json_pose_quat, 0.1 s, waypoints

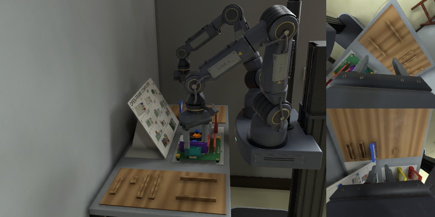R 443 -288 167, 0 0 -100, -100 1 0, 23. L 335 332 175, 0 0 -100, 75 67 0, 70. Base. Camera 257 1326 679, 18 -92 -35, -98 -17 -5
{"right": {"position": [0.443, -0.288, 0.167], "rotation": [0.001, -0.702, 0.712, -0.001], "gripper": 0.023}, "left": {"position": [0.335, 0.332, 0.175], "rotation": [0.001, -0.409, -0.913, 0.001], "gripper": 0.070}, "base": [0.000, 0.000, 0.000]}

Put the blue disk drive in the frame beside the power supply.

{"right": {"position": [0.465, -0.313, 0.163], "rotation": [0.000, -0.701, 0.713, -0.002]}}
